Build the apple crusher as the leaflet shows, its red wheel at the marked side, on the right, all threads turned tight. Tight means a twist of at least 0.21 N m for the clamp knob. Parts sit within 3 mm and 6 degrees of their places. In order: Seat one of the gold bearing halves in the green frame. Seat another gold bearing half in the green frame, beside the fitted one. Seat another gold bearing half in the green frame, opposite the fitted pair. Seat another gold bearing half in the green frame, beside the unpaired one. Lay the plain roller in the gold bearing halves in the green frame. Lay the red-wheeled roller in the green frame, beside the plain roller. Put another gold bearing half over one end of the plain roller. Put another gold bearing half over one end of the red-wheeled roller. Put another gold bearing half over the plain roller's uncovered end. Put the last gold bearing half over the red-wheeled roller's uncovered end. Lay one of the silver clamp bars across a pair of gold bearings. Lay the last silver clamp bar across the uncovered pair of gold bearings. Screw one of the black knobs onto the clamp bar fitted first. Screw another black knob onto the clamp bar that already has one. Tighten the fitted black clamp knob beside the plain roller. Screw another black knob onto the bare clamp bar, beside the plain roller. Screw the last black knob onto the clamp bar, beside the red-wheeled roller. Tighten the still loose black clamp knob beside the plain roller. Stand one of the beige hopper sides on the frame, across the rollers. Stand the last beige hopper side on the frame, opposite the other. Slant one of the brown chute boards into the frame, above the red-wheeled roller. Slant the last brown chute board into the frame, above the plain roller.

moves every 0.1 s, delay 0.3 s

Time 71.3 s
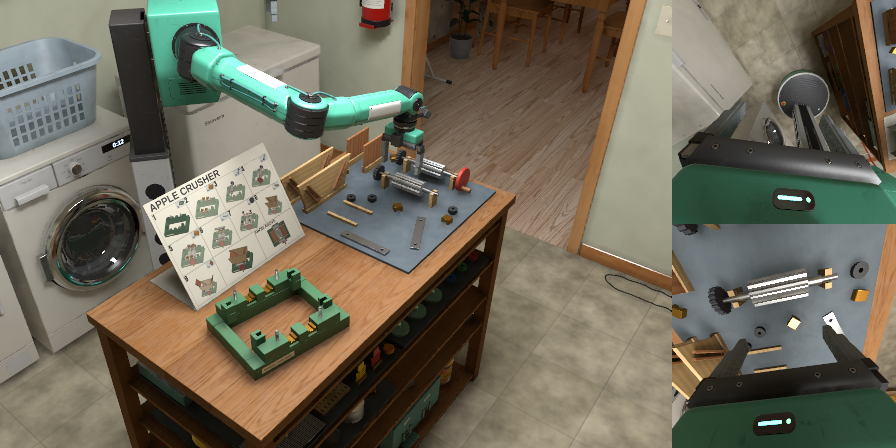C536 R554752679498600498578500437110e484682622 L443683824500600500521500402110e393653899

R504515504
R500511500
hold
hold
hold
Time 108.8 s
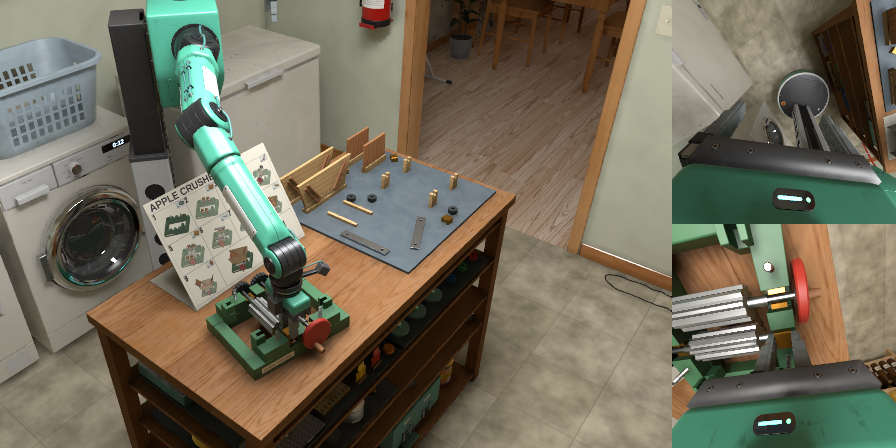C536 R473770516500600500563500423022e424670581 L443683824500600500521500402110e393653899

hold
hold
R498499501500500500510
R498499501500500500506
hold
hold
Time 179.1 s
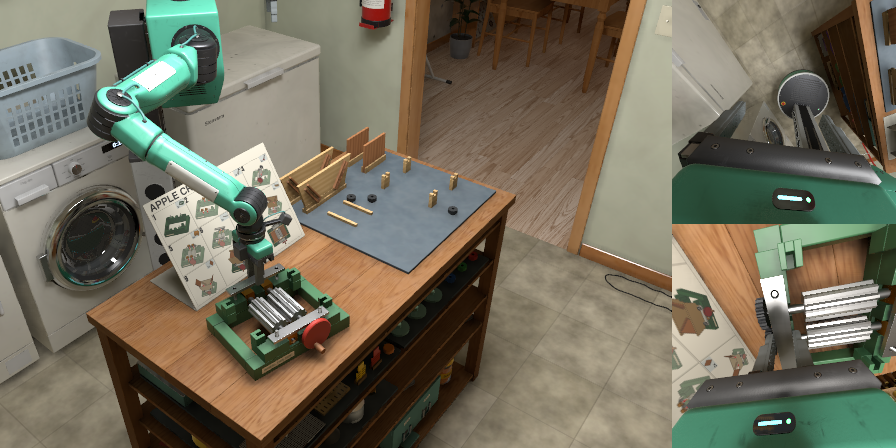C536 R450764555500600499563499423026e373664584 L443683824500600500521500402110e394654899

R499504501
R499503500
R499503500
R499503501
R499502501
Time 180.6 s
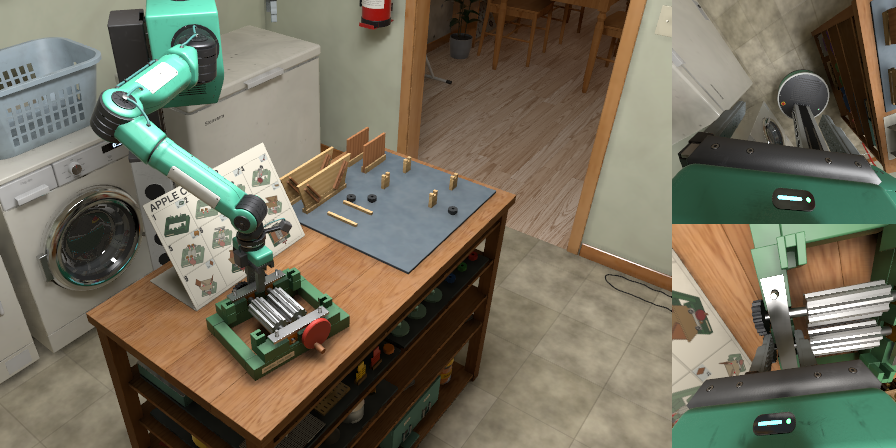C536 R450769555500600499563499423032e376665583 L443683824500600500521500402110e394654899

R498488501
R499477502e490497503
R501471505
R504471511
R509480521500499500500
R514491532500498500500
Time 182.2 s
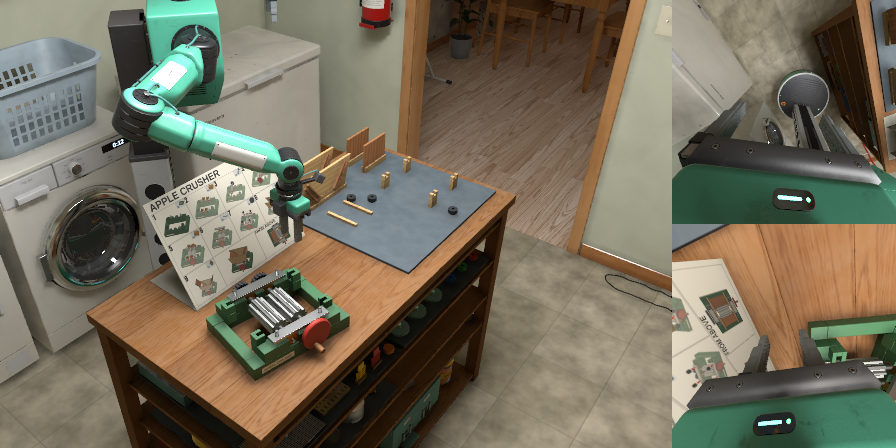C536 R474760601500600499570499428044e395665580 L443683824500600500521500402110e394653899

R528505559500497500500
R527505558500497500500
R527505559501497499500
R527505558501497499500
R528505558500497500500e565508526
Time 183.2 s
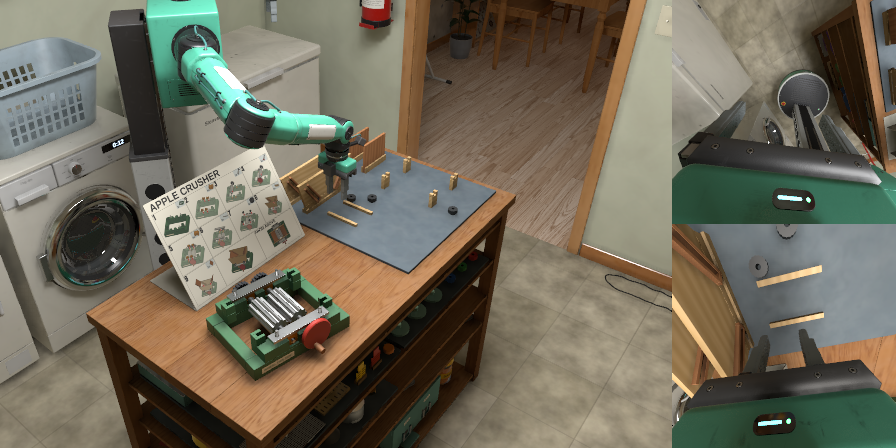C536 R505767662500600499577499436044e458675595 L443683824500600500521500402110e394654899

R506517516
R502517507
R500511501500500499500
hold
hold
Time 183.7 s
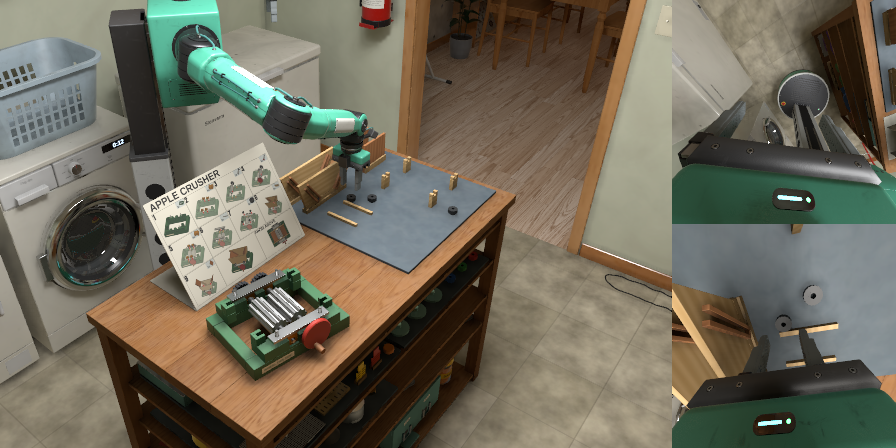C536 R513773678500600499579500439044e471680606 L443683824500600500521500402110e393654899

hold
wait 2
R499499499
R499499498
hold
hold
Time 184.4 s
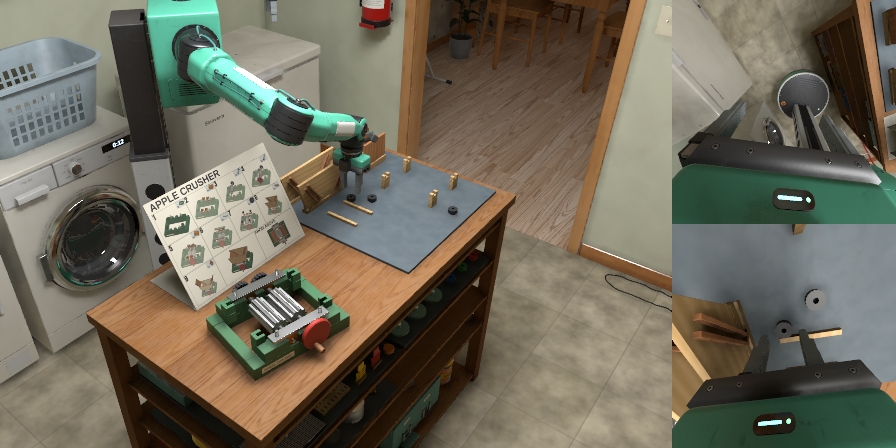C536 R513775678500600499579499439044e471680606 L443683824500600500521500402110e393654899

hold
R500507501
R500515501
R499518500
R499514500
R499508500
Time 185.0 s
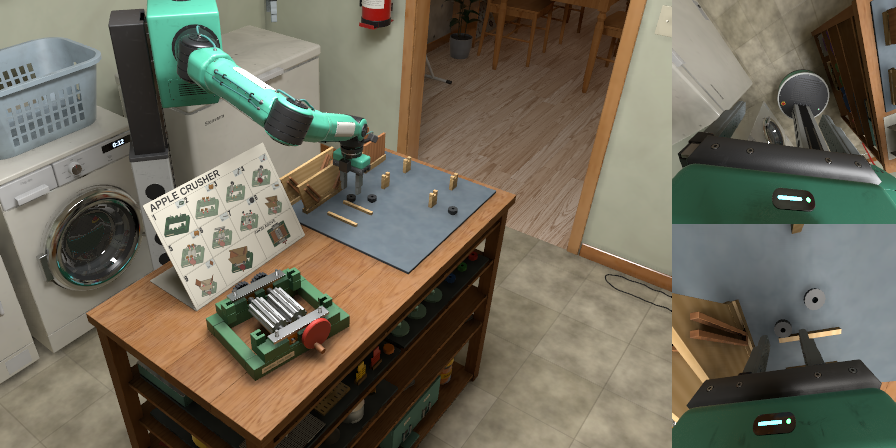C536 R513777678501600499579499439044e471681607 L443683824500600500521500402110e394654899

hold
hold
R499499500501500499474
hold
R499499500500500500500
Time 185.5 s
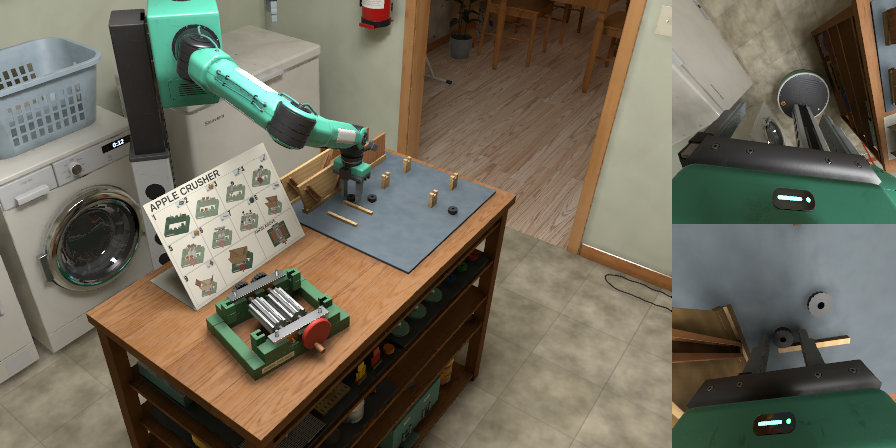C536 R513783678500600499579499439044e472683608 L443683824500600500521500402110e394654899

hold
hold
hold
R499489498
R498479495e496488494
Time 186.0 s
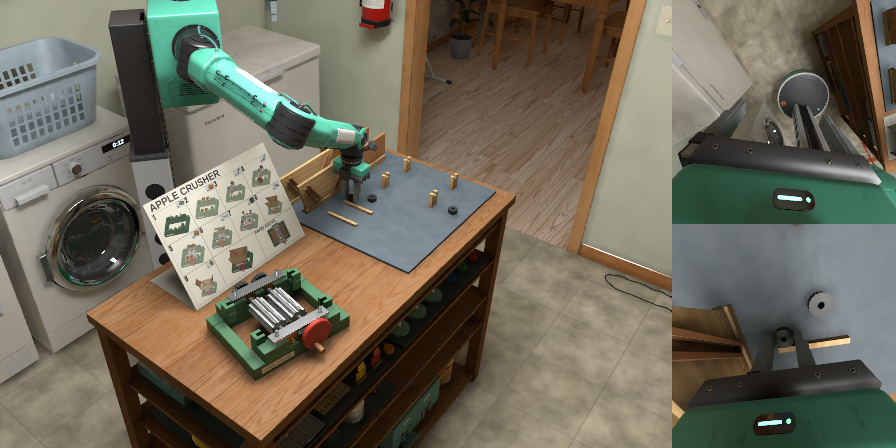C536 R513783678501600499579499439029e472683608 L443683824500600500521500402110e393654899

R495477485500498500500
R492482473500496500500
R488486459500494500500
R485488448500493500500
R483490440500492500500
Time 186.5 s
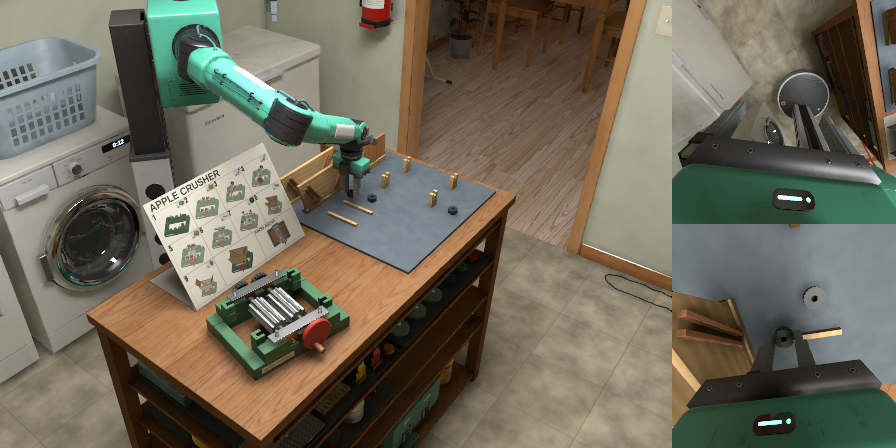C536 R512776674501600499580499440029e466678602 L443683824500600500521500402110e393653899

R482490438500491500500
R482490437500491500500
R482490438499491500500
R483490437499491500500
R483490436499491500500
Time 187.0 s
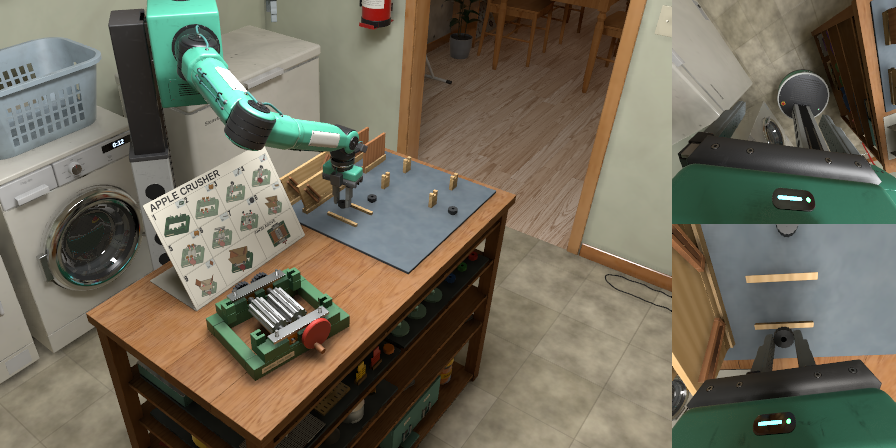C536 R504770645501600500588499452029e440673586 L443683824500600500521500402110e393654899

R483490437500491500500
R482490438500491500500e458495492
R482489437500491500500e461497494
R482489436499491500500e464498497
R483489437499491500500e471497499
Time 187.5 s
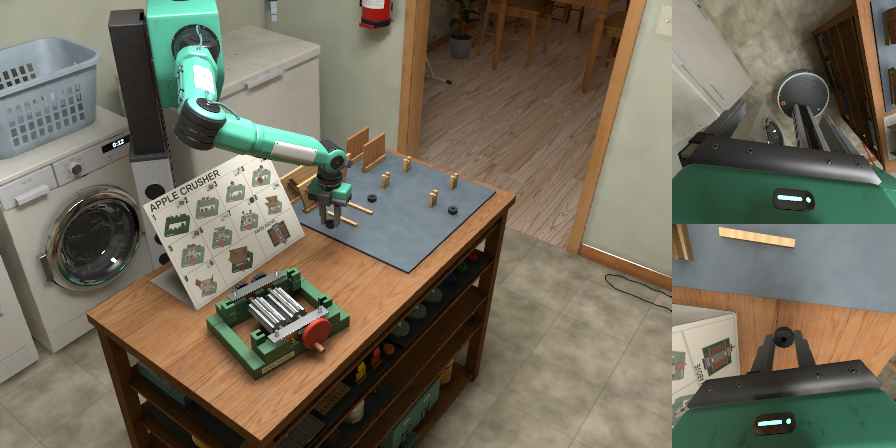C536 R495765612501600500595499467029e415668580 L443683824500600500521500402110e394654899

R482490437499491500500e476497500
R483489438500491500500e479498500
R483489437499491500500e483498501
R482489436499491500500e488501500
R482490437499491500500e494503500
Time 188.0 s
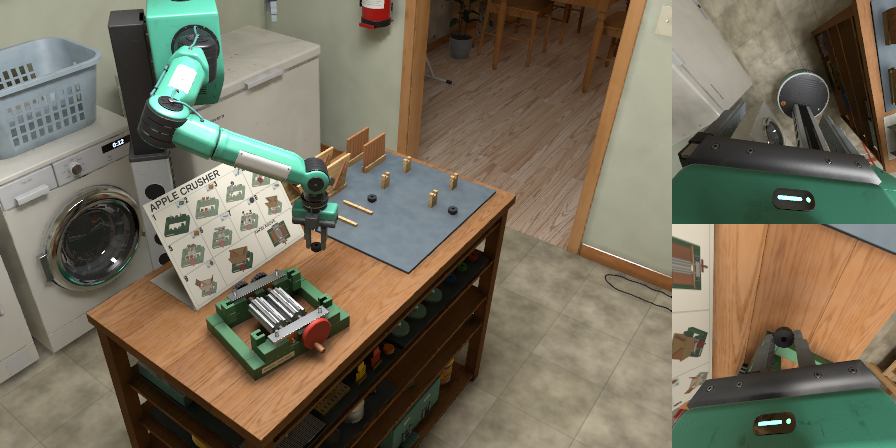C536 R485760579501600500599499483029e399666579 L443683824500600500521500402110e394654899

R482489437500491500500e498503500
R482490437499491500500
R483489437499491500500
R483489439499491500500
R484490442499492500500e519505499
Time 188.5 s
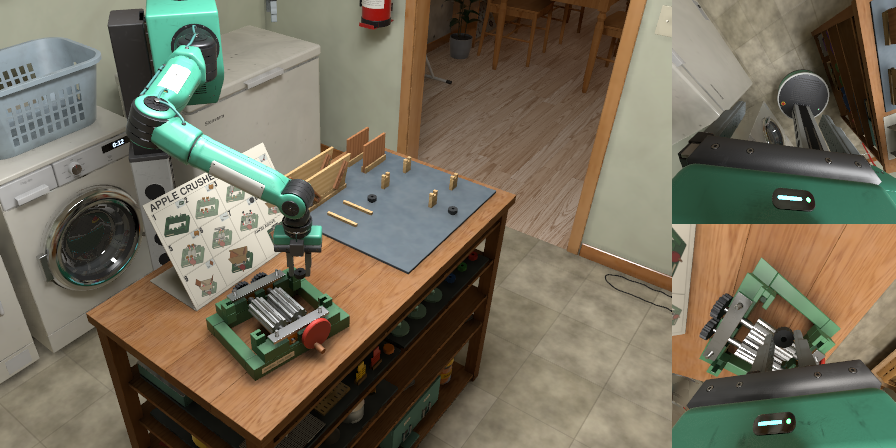C536 R476755545501600501600499499029e396667579 L443683824500600500521500402110e394654899

R486493450499493500500e522507500 Le501501500
R489500462499495500500
R493508474499496500500
R496514486
R498515495
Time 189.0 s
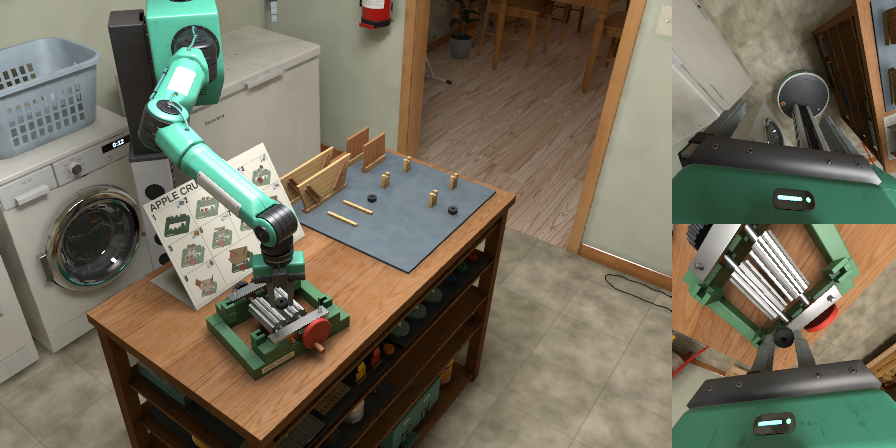C536 R468751516501600501599499513029e406670579 L443683824500600500521500402110e394654899

R498510499
hold
hold
hold
hold
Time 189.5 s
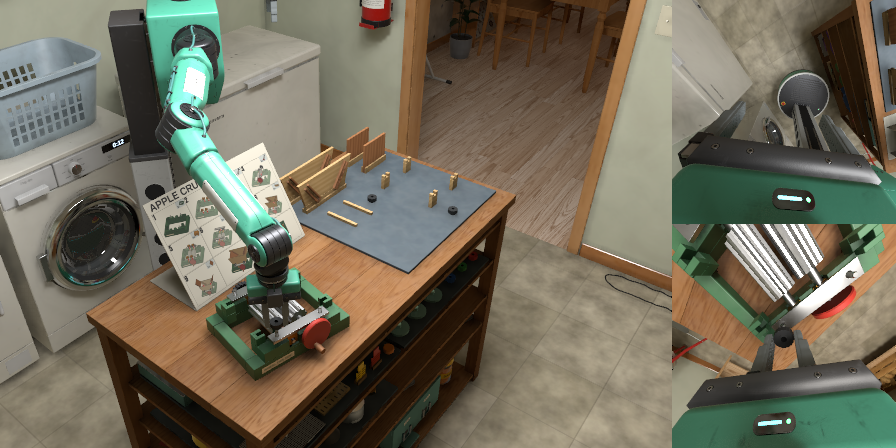C536 R466758510500600500599500516029e413671580 L443683824500600500521500402110e394654899

hold
R499498503
hold
hold
hold
hold
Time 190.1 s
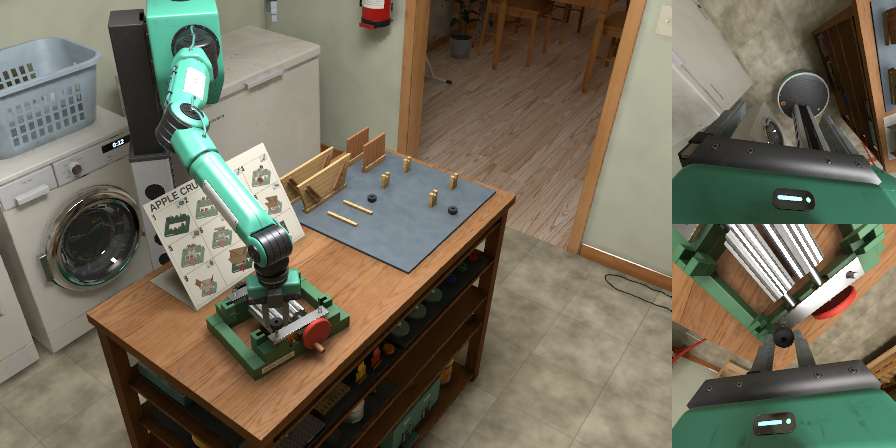C536 R466758510500600500599500516029e412671580 L443683824500600500521500402110e394654899

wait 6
R498499501
hold
R498500501
R499502501
R499504501
R499504501
R499504500
R498504501
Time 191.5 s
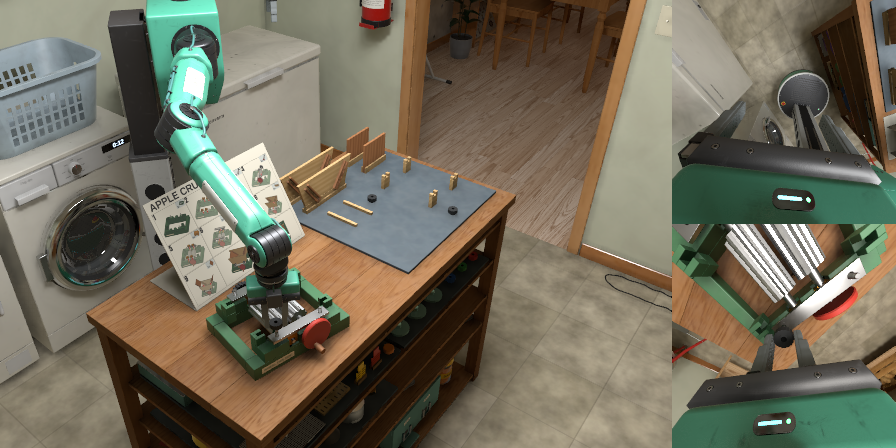C536 R466759510500600500599500516029e413671580 L443683824500600500521500402110e394654899

R499504501
R498504501
R499503501
R499502501
R499501501
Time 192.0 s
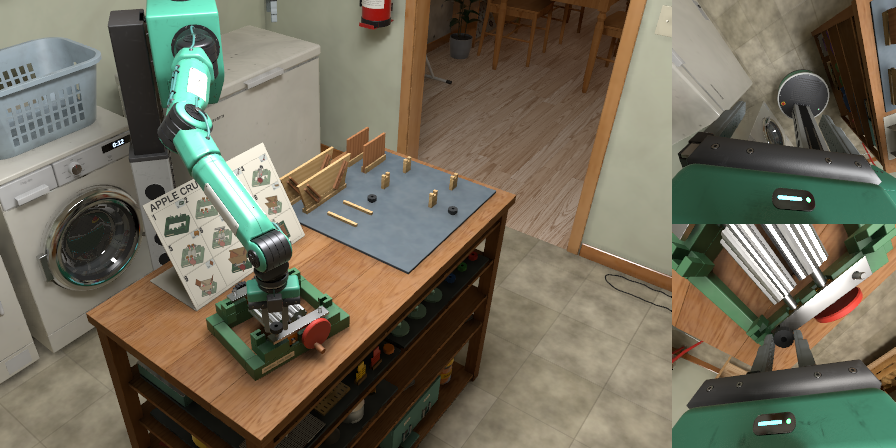C536 R466762510501600500599499516029e415671580 L443683824500600500521500402110e394654899

hold
R499498501
hold
hold
hold
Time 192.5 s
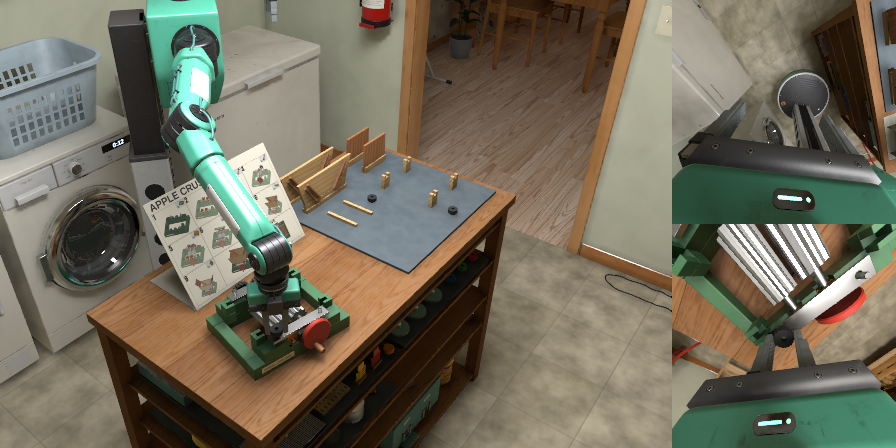C536 R466763510500600500599500516029e416671580 L443683824500600500521500402110e394654899

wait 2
R498498502500523500500
R498498502501546500500
R499498502501556500500
R499498502500558500500
R499498502500557500500
R499498502500558500500e502501500
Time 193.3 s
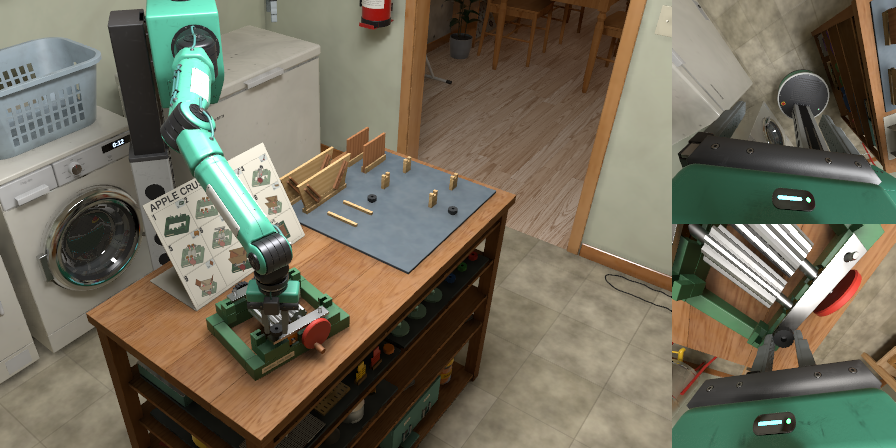C536 R466763510500600500597500474029e416671580 L443683824500600500521500402110e394654899

R499498502500558500500
R500498501501557500500
R500498501501557500500
R500498501500557500500
R500498501500557500500e500501501
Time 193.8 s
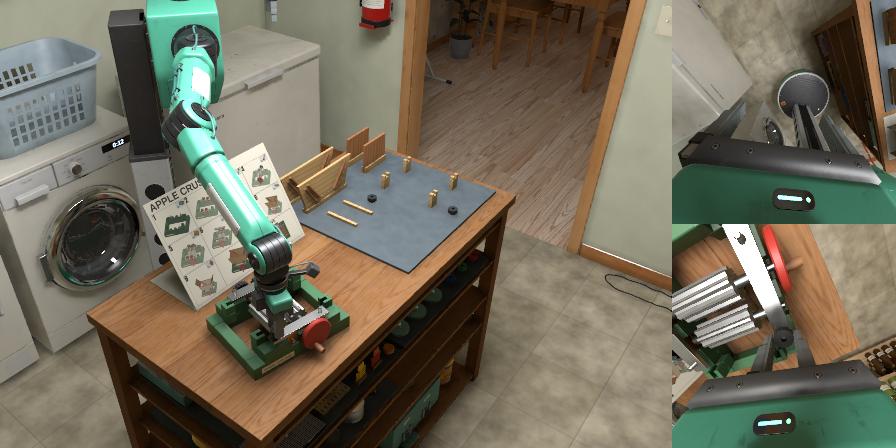C536 R466763510500600500527500404029e417670580 L443683824500600500521500402110e394654899

R500498501500557500500
R499498500500557500500
R499499500499557500500
R499499500499558500500
R499499500500558500500
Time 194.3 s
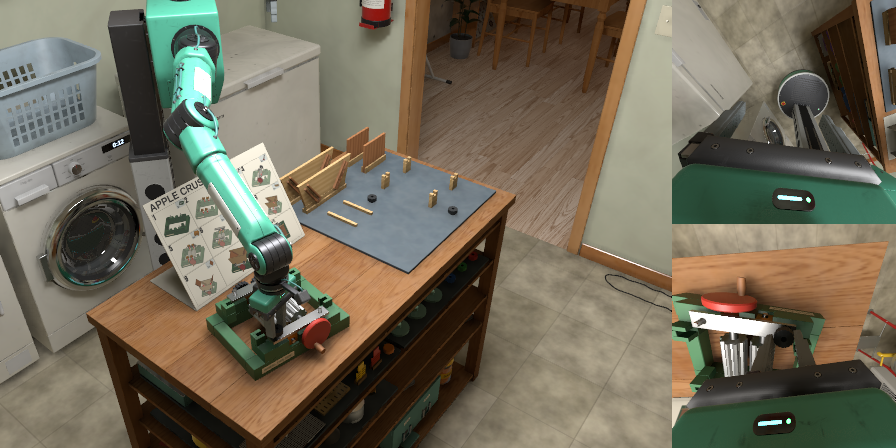C536 R466763511500600500431500428029e418669580 L443683824500600500521500402110e394654899

R499499500500558500500
R499499500500558500500e500500500
R498499500500558500500
R498499500500557501500
R498499500500557501500
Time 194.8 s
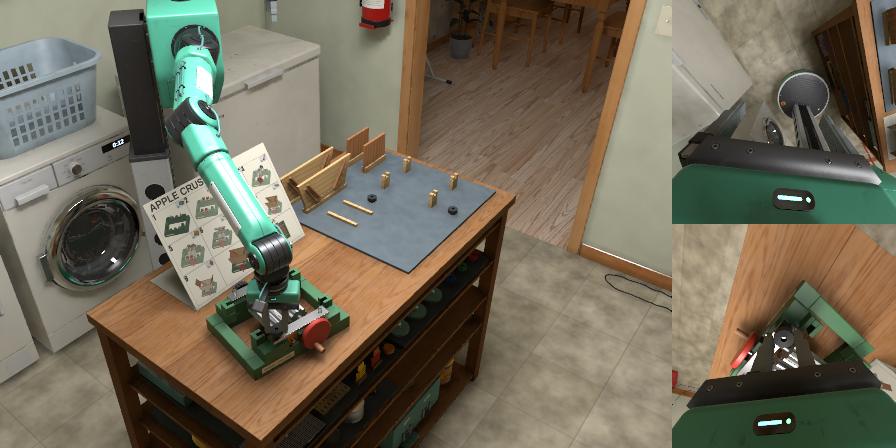C536 R466763511501600500403501523029e418669580 L443683824500600500521500402110e394654899

R498499501500557501500
R498499501500557500500
R497499501500558500500e499502500 Le501499500
R497499501501557500500
R497499502501554500510
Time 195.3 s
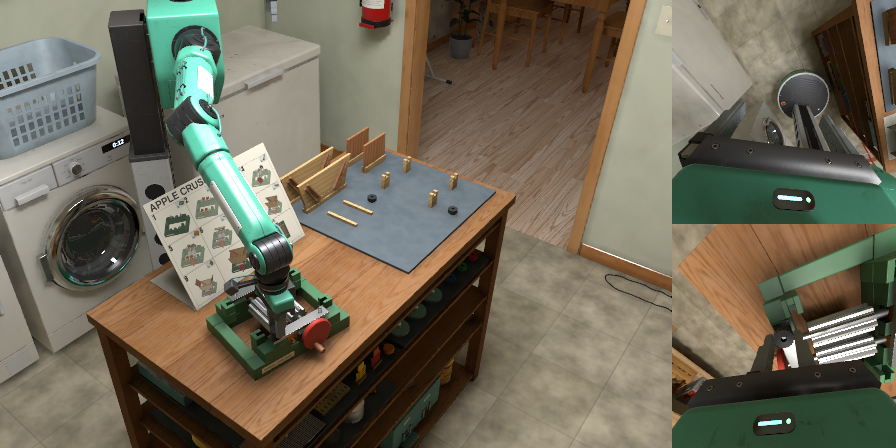C536 R467763511500600500470501596029e419668580 L443683824500600500521500402110e394654899

R497499502501535501509
hold
R500498501500502500500
hold
hold
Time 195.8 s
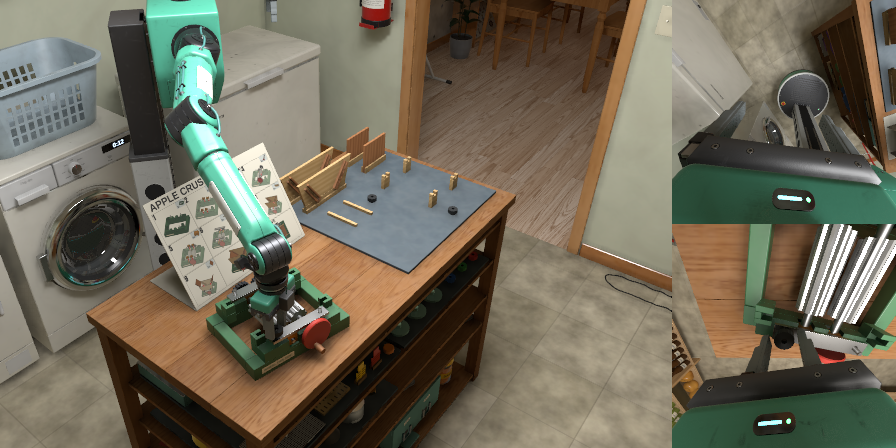C536 R466763511500600500550500587038e419668580 L443683824500600500521500402110e394654899

hold
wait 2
R499499501500475500500
R499499501500451500500
R498499501500440500500
R498498501500440499500
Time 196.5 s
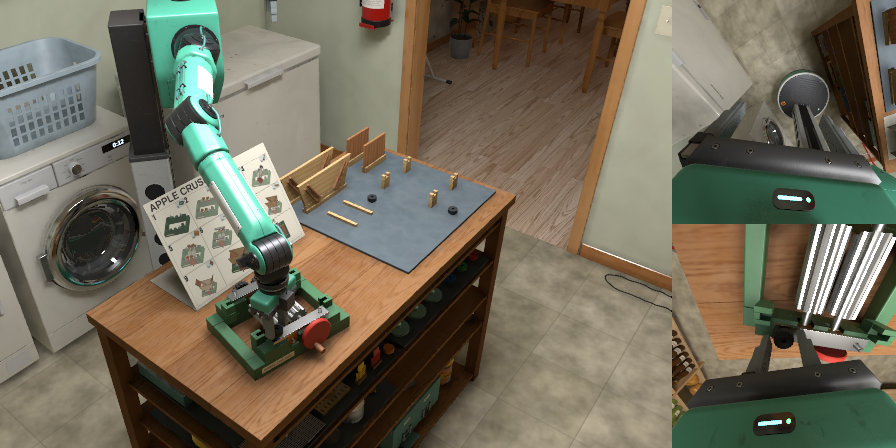C536 R466763511500600500548500588038e419668580 L443683824500600500521500402110e394654899

R499498501500439499500e497503500 Le501500500
R499498500499439500500
R500499501499438500500
R499499501500440500500
R499498501500439500500
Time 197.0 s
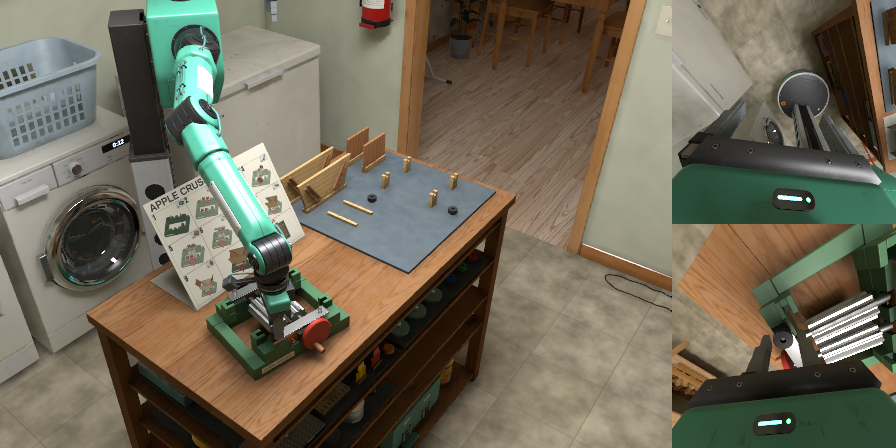C536 R466763511500600500445500584038e418669580 L443683824500600500521500402110e394654899

R499498501500439499500
R499498501500439499500e498503500
R498499500500439500500
R499499500500440500500
R499498501500439500500
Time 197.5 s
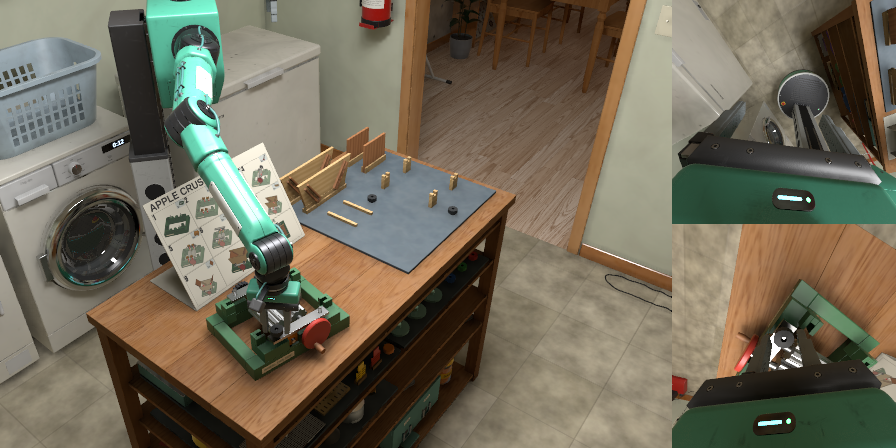C536 R466763511500600500401500488038e418669580 L443683824500600500521500402110e394654899

R499498501500439499500
R498498501500439499500e497503500 Le501500501
R498499501500439499500
R500499501500439499500
R499499501499438500500
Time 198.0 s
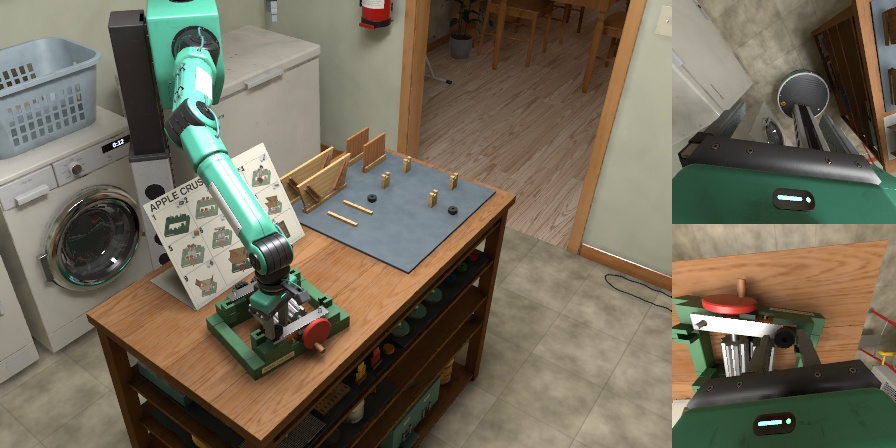C536 R466763511500600500465500406038e417670580 L443683824500600500521500402110e394654899

R499498501499439500500
R499498501500439500500e500504501
R499498501500440500500
R499499501500439500500
R498499501500439500500
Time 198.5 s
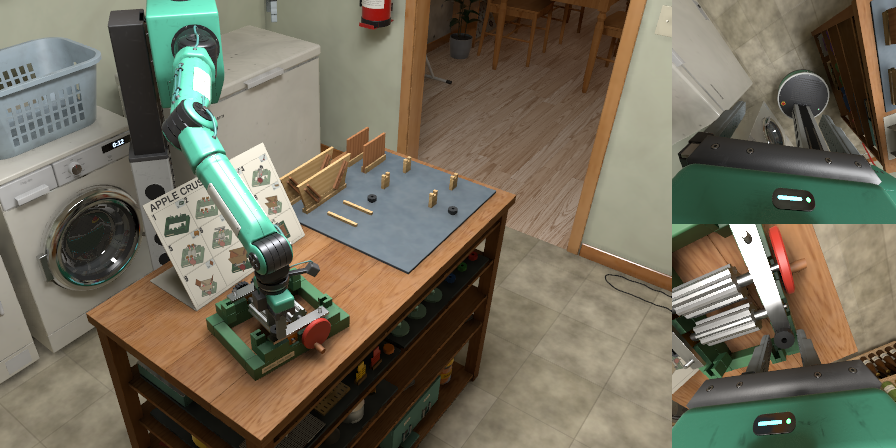C536 R466763511500600500568500427038e416670580 L443683824500600500521500402110e394654899

R499498501500439500500
R499498501500443500479e499504501
R498499501500464500500
R499499501500486499500
hold
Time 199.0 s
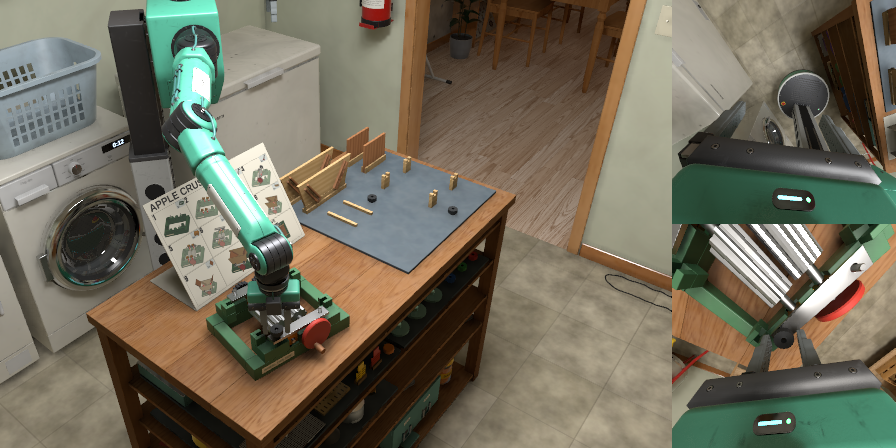C536 R466763511500600500596500527038e416671580 L443683824500600500521500402110e394654899

R499498501500504500500
R499499501500525500500
R499499501500547500500
R499499501500559500500
R499499501500561500500
